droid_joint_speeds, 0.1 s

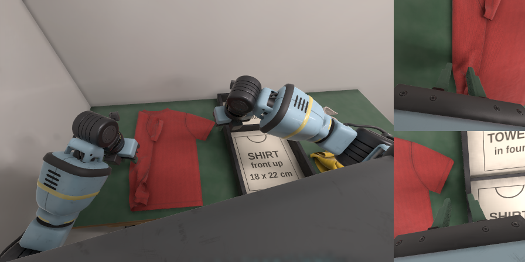R joints 59 40 -52 108 45 -93 53, 497 -225 901, 30 -1 -95, -4 -100 -1, 34. L joints 44 12 -32 103 24 -110 16, 470 121 873, 16 -6 -98, -37 -93 0, 31. Torso joints 484. Base. Head -15 52. Camera 129 -20 1399, 59 -16 -79, -26 -97 0

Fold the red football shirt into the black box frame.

[0.13, -0.43, -0.06, -0.56, -0.28, -0.16, 0.42, 0.69, -0.17, -0.23, -0.20, 0.14, -0.33, -0.06, 0.46, 0.73, 0.000, 0.000, 0.000, 0.00, 0.00, 0.00]
